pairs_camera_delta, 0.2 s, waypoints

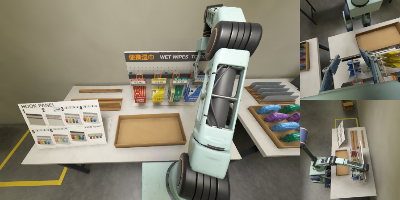R 292 -131 586, 0 95 31, -100 1 -3, 77. Base. Camera 713, 0 -66 -75

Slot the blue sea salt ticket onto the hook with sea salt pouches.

position x=+1 y=-2 z=+5 rotation rx=+0.6 ry=+0.0 rz=+0.0 grip=-2 | base forward=+0 left=+0 turn_left=+0.0
